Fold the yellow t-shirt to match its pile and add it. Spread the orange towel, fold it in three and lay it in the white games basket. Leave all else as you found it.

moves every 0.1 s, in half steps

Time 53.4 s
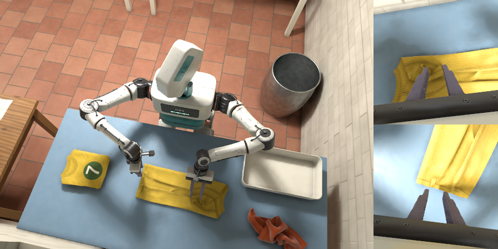C566 R442865344500599487497487401038e385796403 L515860311490586449402500518037e594793365

R503496508494530497500e497488510 L452496500502500500500
R503496508494530495500e499486510 L452496500
R505498509494530495500 L450498499502500500500
R503498508494530497500 L448498499502500500500e449490487
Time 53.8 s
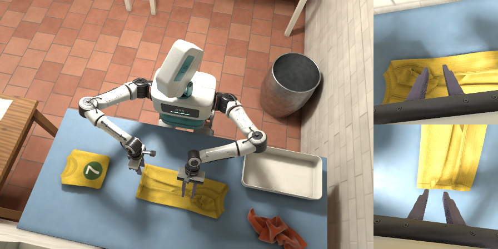C566 R443864346499598482474482405038e384794405 L504860311490586451402500518037e584791361

R503498508494530497500 L448498499502500500500e447490489
R503498506494530497500 L448498499502500500500
R501498506494530495500 L448500501502502500500
R503500508494530495500 L450500501502502498500
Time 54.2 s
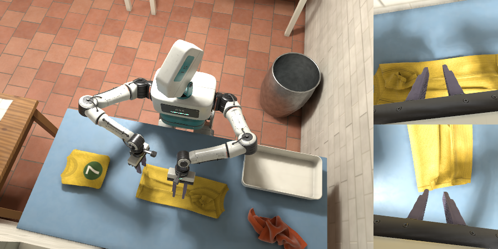C566 R443864348497597478452479415038e384793406 L493859311491587452402500519037e572790358

R503500506494530495500 L452498502502500498500
R505500507495528493500 L454500502502500500500
R505500507493528491500 L458500502
R505500507493528491500e497492510 L459500504502500500500
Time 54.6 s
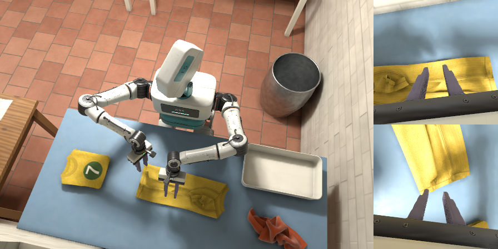C566 R444864349496597475436478427038e383792407 L484859311491588454402500519037e562790357

R505500507493528491500 L459502504
R505500507495528491500 L458504502
R506502505495530489500 L458504502
R506502505493530489500 L459504504502500500500
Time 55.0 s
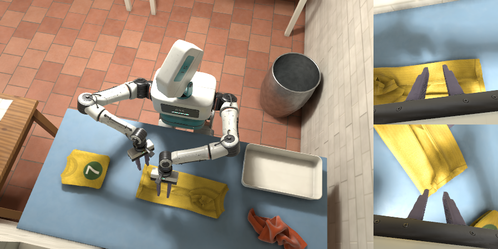C566 R445864351497595470420480444038e383791408 L475860312492589455402500518037e552792357

R506502505493528491500 L459504504
R505502507493528491500 L457506504
R508502505493528489500 L459508504
R508504505493528489500 L459508504502500500500
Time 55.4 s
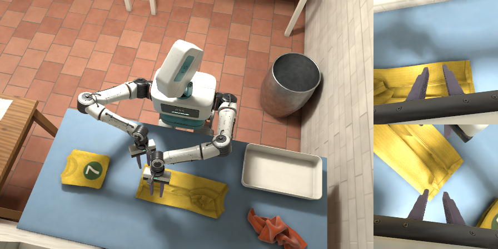C566 R447865352497594465407484467038e383791409 L464861313492589456402500518037e543794357

R506504505493528491500e506492499 L459508504
R506504505495530491500 L459508504
R508504503493530489500 L459510504
R508506505493528489500 L459512504502500500500
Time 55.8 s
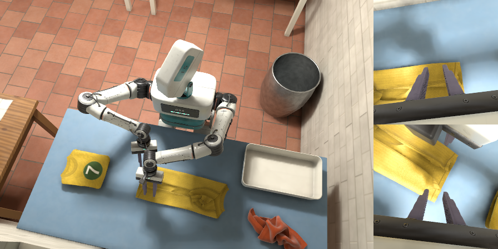C566 R448865353495592462402489487038e384790408 L456863314492590457402500518037e534796359

R508506505493528491500 L459510506
R508504503495528491500 L459510506
R506504501495526491500 L463510505
R506504503495522491500 L470510503500502500500
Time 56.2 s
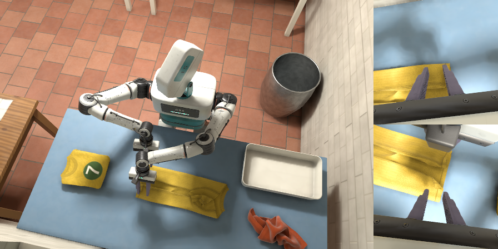C566 R450866353493591458400496508038e386789406 L448866315492590458402500518037e525800362

R504504502496514496500 L478506504
R502502500498508498500e506492499 L486504503
hold
hold
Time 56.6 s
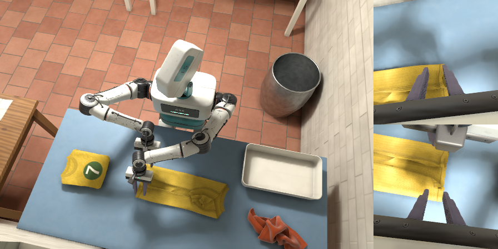C566 R450867354492590457402500518038e387788406 L443867316492590458402500519037e521801363

hold
R500504500 L500502500
R500508500 L500506500
R500512502 L500514500502498500500
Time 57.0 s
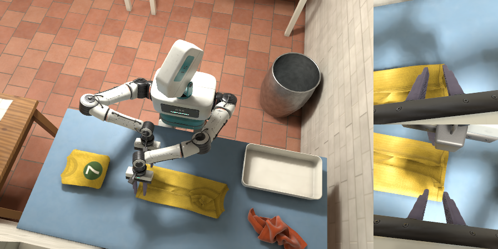C566 R450868354492590457402500518038e387788405 L443868316492590458402500519037e521802363

R502518502 L498520498
R502522500498502500500 L498524498
R500524502 L500526498
R500524502 L500524498
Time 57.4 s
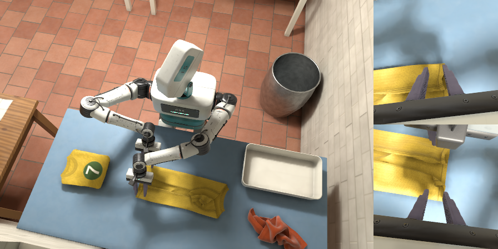C566 R451873354491590456402500519038e387790404 L443873315492591459402500518037e521804362

R500522500 L498520498
R500514500 L498514500
R500508502 L498508500
L500504500
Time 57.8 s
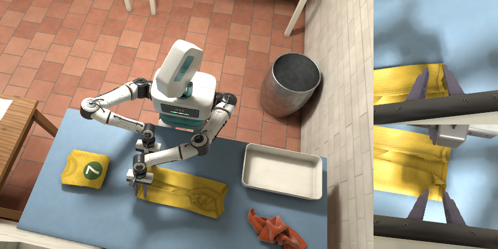C566 R451876354491590456402500519038e387792402 L443876315492591459402500518037e520806362

hold
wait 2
R498502498 L500500500
L500502498
R500504498 L498506498
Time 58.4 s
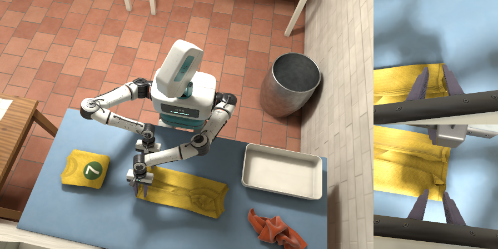C566 R450876354491590456402500519038e387792402 L443876315492591459402500518037e520806362

R500504498 L498506498
R500504498 L500506498
R500504498 L500504498
R500504498
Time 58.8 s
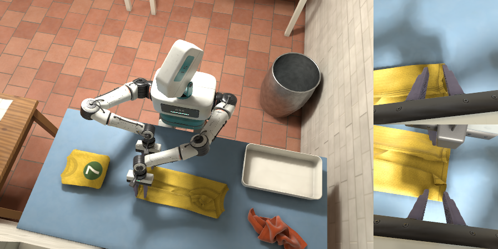C566 R450877354491590456402500519038e387793402 L443877314492591459402500518037e520807362

R500504500 L498502498
R500504500 L498504498
L500506498
R500504500 L500506498
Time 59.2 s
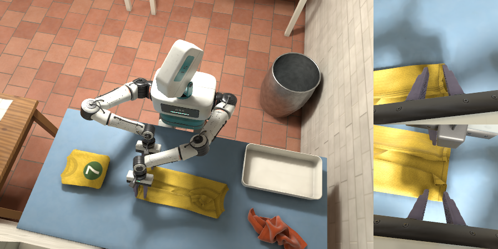C566 R450877353491589456402500519038e387793402 L443878314492591459402500518037e520808362

L500506498
R500504498502500498494 L500506498500500500495
R502504498 L504504498
R504504498500500500490 L506506499500500500490
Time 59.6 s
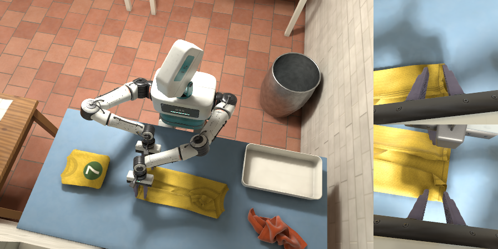C566 R451878353492590457402501519038e387794402 L443878314492591458402500518033e520808362

R506502499 L506506497
R506504499500500500490 L506504499502500500494
R506504497500500500493 L508506497
R506504497500500500490 L508506497500500498494
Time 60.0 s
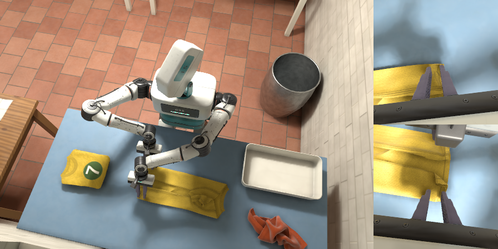C566 R452878353492590456402500519028e389793400 L444878313491591459402499518022e522807361

R506504497502500500490 L508506499
R506504497502500500490 L508506499500500500494
R506506497 L508508497
R506504497 L508508497502500498497
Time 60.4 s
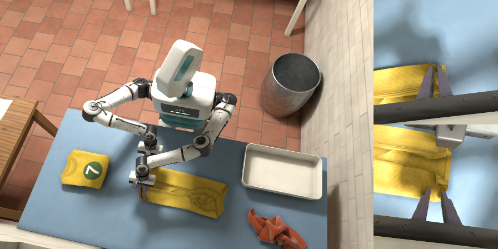C566 R453878352491590457402500519028e390793399 L445878313491590458402499519011e523807360

R506504499 L508506499
R506506499500500500491 L508508499500498500495
R506506499500500500491 L508508497500498500500
R504506496500500500491
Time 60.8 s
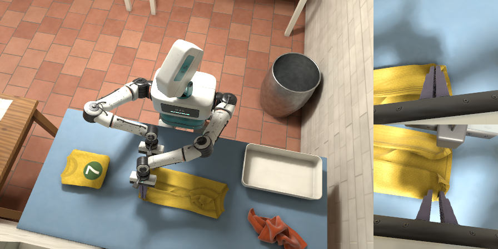C566 R454878352491590456402500519018e391793398 L446878313491590458402499518003e524807360

R502506498 L504508498
R500506500502500500495
hold
R500506498
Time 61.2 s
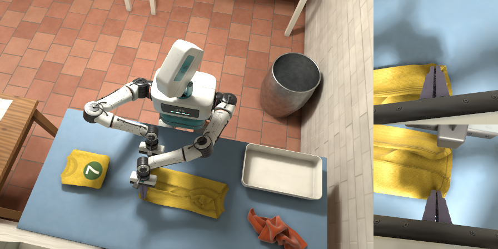C566 R455878352491590457402500519003e391793398 L446878313491591458402499518003e524807360

hold
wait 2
R500494498500498498500 L506494499502500496500
R504480498 L508480497
R508466497 L508466497500502498500
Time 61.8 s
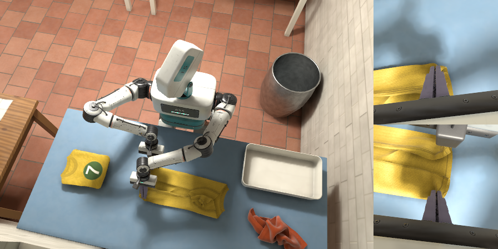C566 R455876352493590457402501519003e391793398 L447877312493591459402500518003e524806360

R512456497 L510456497
R516454495 L514454495
R519454494 L519454494
R523454494500498498500 L525454494
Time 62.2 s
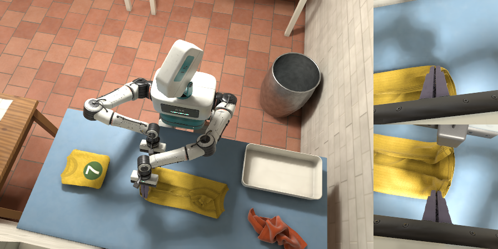C566 R458867351492590457402501519003e393788399 L450867312493591459402501519003e528801360

R527452492501498494500e511476507 L527452494500498500500
R531452491501498492500 L531452493
R535454491501498490500 L535454491
R539456492501498490500 L537456489502500500500
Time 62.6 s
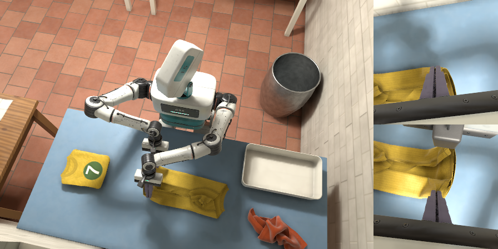C566 R464857349497590457402505517003e395784400 L456857310493591459402501519003e534795359

R541456490501498490500 L539456492504502502500
R543458488501498490500 L543458490506502505500
R547460488501498490500 L547460488508500505500
R549464486501498490500 L549464486508500505500
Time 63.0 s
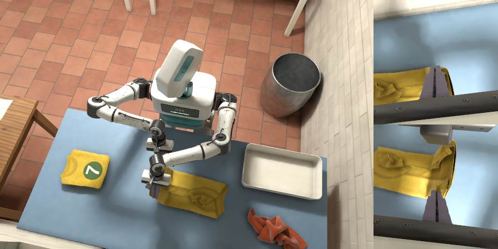C566 R474848347505591458402512516003e400782398 L465848308490592462402498520003e544791358

R551466487501498490500 L549466488508502505500
R553470487501498490500e531488487 L551470489508502505500
R555474487501498490500e533488487 L553474487508500505500
R556478485499498490500 L556478485508500505500
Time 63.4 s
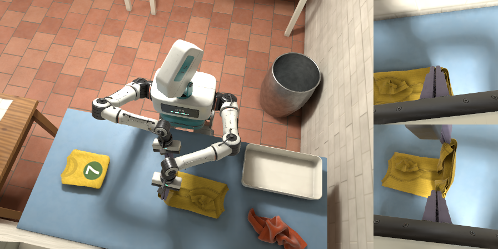C566 R487840344513591459403520515003e407779395 L478840305486594468402492520003e555790357

R558482485499496490500 L555482487508502505500
R558486485501496490500 L558486485508502505500
R560490485501498490500 L558490485508500505500
R560494485501498490500 L558496485508500505500
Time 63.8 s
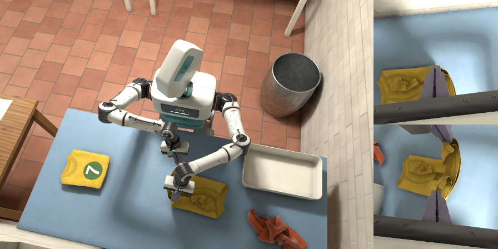C566 R500837341520590460405527513003e415780391 L491836302482595473403487521003e566791357

R560498485501498490500e536502485 L557500487508500505500
R558502485499498490500 L557504487508502505500
R557506487499498490500 L557506487508502505500
R557512487501498490500 L556510485507500507500
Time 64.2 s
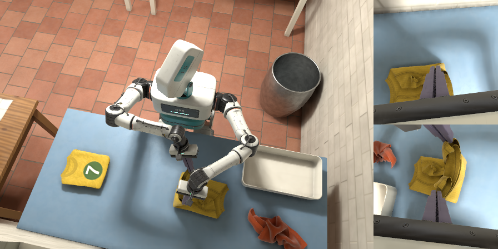C566 R513837338527588461406533511003e423781387 L504837299478595479404482521003e576794358

R556516485501498488500 L555516487507500507500
R553520487501498488500 L553522487508502505500
R551524489501498490500 L551524489506502505500
R549526486499498490500e527516486 L549526488508502505500
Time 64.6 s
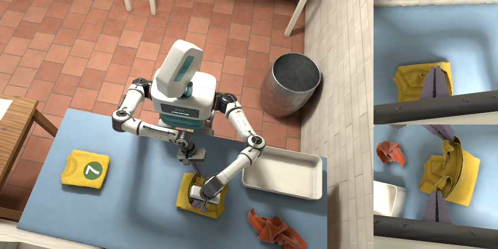C566 R524841335534586463409540511003e430786383 L515841296473595484405477521002e584798358

R547530488499498490500e525518486 L547530488508502505500
R545534490501498490500e521524486 L543534490508500505500
R543536490501498490500e519528486 L541536490508500505500
R539538490501498490500e513528487 L539538492508502505500
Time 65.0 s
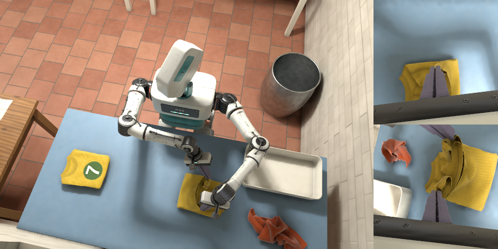C566 R535849333541584464412547510003e435791380 L525848294469595490406472520002e590804359

R535540491501498490500 L537540493506502505500
R533542493501498490500 L533542493506502505500
R531542493499498492500 L529542493507500507500
R525542492 L523542494508500505500
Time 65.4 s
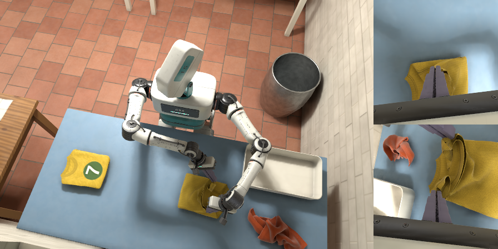C566 R542858331547581465415553508003e439798377 L533858292465594495408467519002e593809359

R520542496 L521542494506502505500
R516540495 L518540496
R512540497 L514540497
R508536499e512512497 L508536499
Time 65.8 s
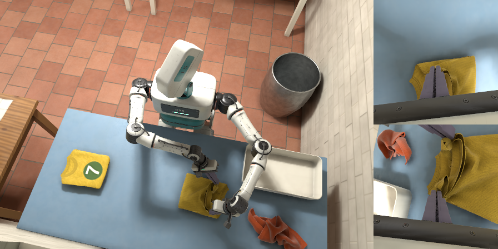C566 R546867330547581465416553508003e443803375 L537867291463593498409464519002e595814359

R506530499e508508499 L504530498e506506503
R502516498 L504516500
L502504500
hold
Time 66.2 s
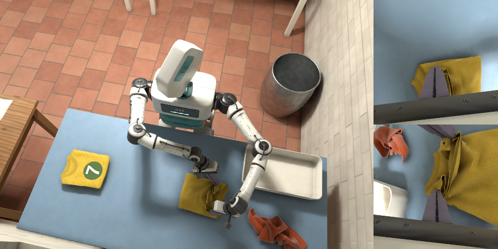C566 R547871330547581465416553508003e444804375 L538871291463593498409464519002e596815360

hold
hold
hold
R504502500 L502502498
R506504503 L506506499
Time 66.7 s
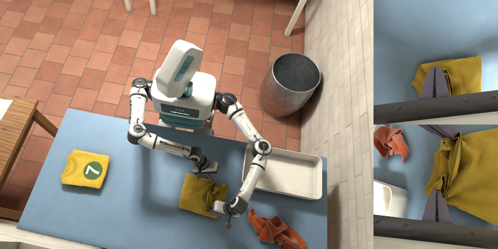C566 R547871330547581465416553508003e444804375 L538871291463593498409465519002e596815360

R508504503 L510508499
R506504503 L510506499
R506504503 L508506499
R506504503500500500527 L508506499500500500527
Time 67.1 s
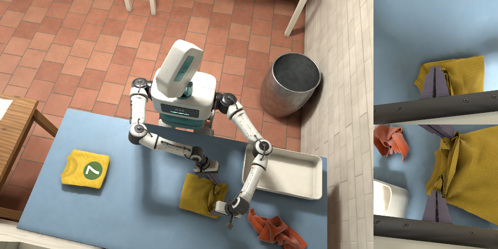C566 R548872330547581465416553508003e445804375 L540873291463593498409464519002e597816360

R506502501
hold
R500500500
hold
